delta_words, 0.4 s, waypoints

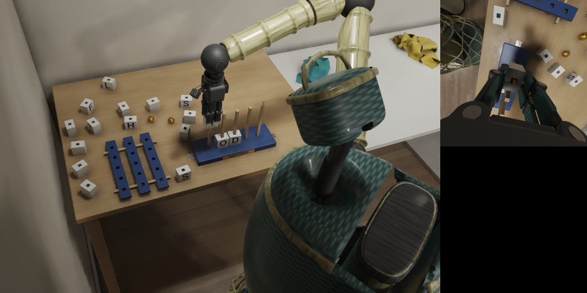R 31 975 1020, 0 100 0, -36 0 93, 31. Base. Camera 1178, 5 75 67, 100 -6 0

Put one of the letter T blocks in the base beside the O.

R down 64 tipaway 0 close 10 B500500500
